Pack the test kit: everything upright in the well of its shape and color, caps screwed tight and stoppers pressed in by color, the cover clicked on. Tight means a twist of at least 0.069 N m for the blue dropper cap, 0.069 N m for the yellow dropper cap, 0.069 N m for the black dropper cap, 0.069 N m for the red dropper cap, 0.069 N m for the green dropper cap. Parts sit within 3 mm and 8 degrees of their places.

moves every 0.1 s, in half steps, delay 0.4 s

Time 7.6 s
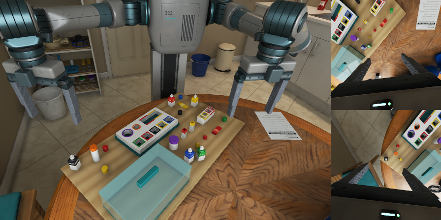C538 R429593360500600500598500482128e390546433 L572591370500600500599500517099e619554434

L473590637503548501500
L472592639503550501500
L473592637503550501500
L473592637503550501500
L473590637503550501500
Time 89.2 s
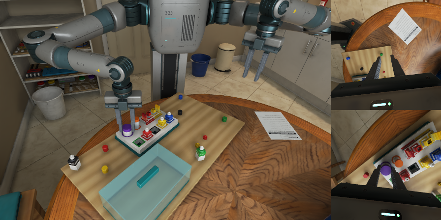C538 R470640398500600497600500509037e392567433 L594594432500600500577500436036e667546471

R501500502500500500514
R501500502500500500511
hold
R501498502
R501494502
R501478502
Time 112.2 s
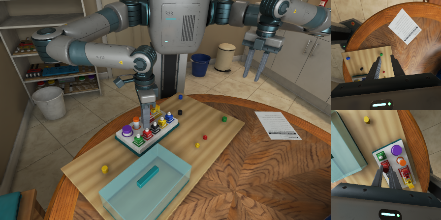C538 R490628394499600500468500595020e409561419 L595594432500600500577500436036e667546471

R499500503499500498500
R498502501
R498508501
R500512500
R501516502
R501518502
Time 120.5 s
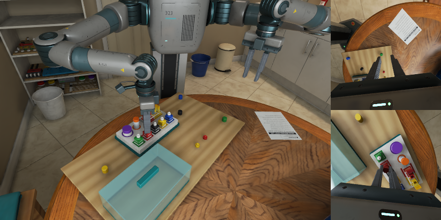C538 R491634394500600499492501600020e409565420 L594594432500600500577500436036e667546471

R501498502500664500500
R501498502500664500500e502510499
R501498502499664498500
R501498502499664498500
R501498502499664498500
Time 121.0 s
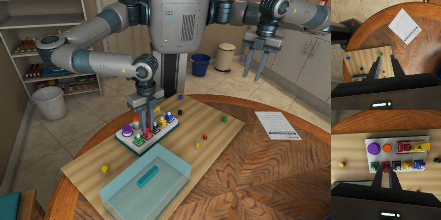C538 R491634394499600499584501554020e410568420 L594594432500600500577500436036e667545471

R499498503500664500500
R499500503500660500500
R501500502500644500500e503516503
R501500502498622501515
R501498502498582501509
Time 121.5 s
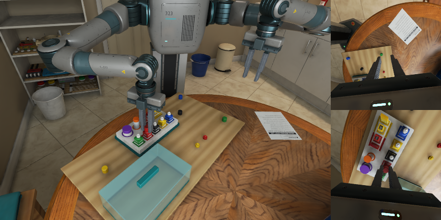C538 R491635394500600500588500452020e410570420 L594594432500600500577500436036e667546471

R499498503500548500500
R499498503
R498498501500502500500
R499498503500472500500
R501498502500440500500
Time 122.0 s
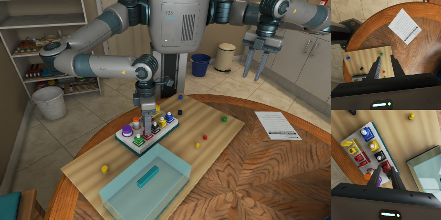C538 R491635394500600500517500402031e411573421 L594594432500600500577500436036e667545471

R501498502499402498500
R501498502499372498500e500484496
R498498501500352500500
R498498501500342500500
R498498501500340500500
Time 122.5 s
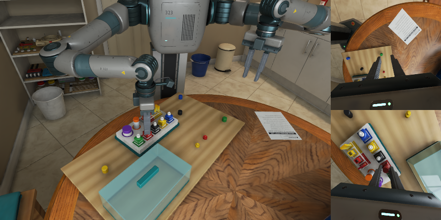C538 R491635394500600500520501402029e411573421 L594594432500600500577500436036e667545471

R501498502500338500500e500480496
R501498502500338500500
R499498503500338500500
R499498503500338500500
R499500503500338500500
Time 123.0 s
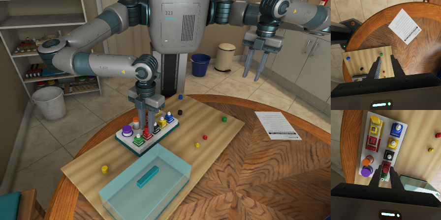C538 R491635394500600500590500456029e410570420 L595594432500600500577500436036e667546471

R501498502500336500500
R500498500500336500500e501486497
R500498500500336500500
R499498503500338500500
R499498503500338500500
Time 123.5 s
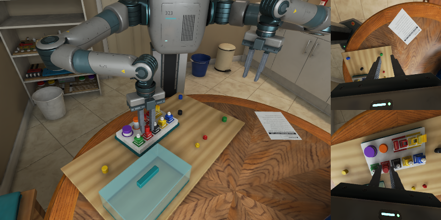C538 R491635394500600500582500557029e410567420 L595594432500600500577500436036e667545471

R499498503500338500500e501488497
R499498503500338500500
R501498502500338500500
R501498502499338498500
R501498502499336498500e503486497
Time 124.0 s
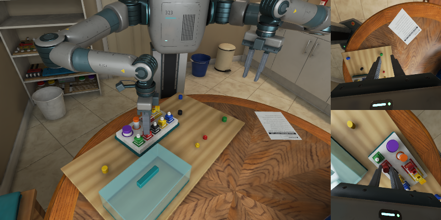C538 R491635394500600500490500600029e410565420 L594594432500600500577500436036e667545471

R499498503500336500500
R498498501500340500500
R498496501500356500500
R499498503500380500481
R499498503500418500500
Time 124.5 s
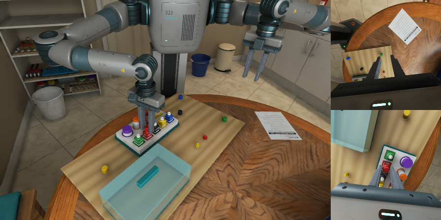C538 R491635394500600500408500540029e410563419 L595594432500600500577500436036e667545471

hold
hold
hold
hold
hold
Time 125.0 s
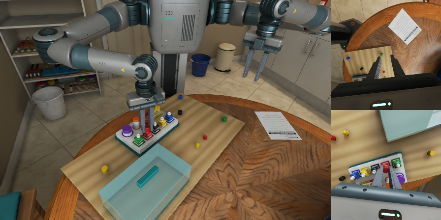C538 R491635394500600500412500453020e410561419 L595594432500600500577500436036e667545471

hold
R501498502500528500500
R501498502500558500500e502502499
R501498502500598500500
R501500502500628500500
R501500502500648500500e500508500
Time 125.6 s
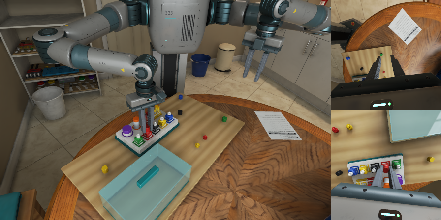C538 R491635394500600500416500446020e410561419 L594594432500600500577500436036e667545471

R501500502500656500500
R501498502500660500500
R501498502500660500500
R501498502500662500500
R501500502500662500500e503514501
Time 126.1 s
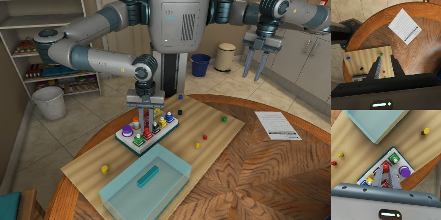C538 R491635394500600500401500513020e410562419 L594594432500600500577500436036e667545471

R501500502498662501500
R501500502498662501500
R501500502498660501500e502508499
R501498502500662500500
R501498502500662500500
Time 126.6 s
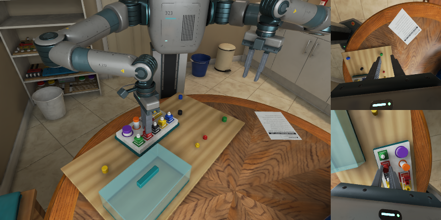C538 R491635394500600500462500593020e410564420 L594594432500600500577500436036e667545471

R501498502500662500500
R501500502500662500500
R501500502498662501500
R501500502498662501500e503514501
R501500502498660501500
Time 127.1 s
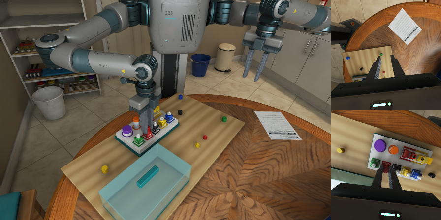C538 R491635394500600500562500578020e410566420 L595594432500600500577500436036e667546471

R500498500499660498500
R500498500499662498500
R498498501499662498500
R499500503500658500500e503514501
R501498502498642501500
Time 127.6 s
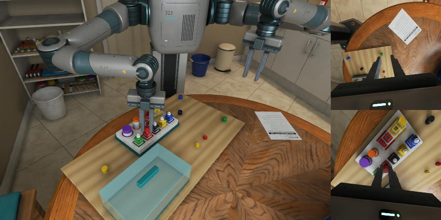C538 R491635394499600500599501485020e410569420 L594594432500600500577500436036e667545471

R501498502500620500500
R501498502500582500500
hold
hold
hold
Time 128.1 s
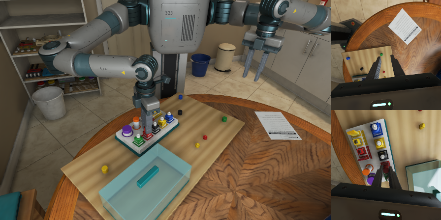C538 R491635394500600500540500408020e410572421 L594594432500600500577500436036e667545471

hold
hold
R499498503500502500514
R499498503500502500511
hold
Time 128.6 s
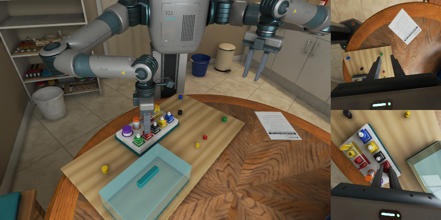C538 R491635394500600501514501401020e411573421 L595594432500600500577500436036e667546471

hold
R501496502500500500504
R501480502
R501456502498498501500
R504420505498488501500
R510394515498470501500
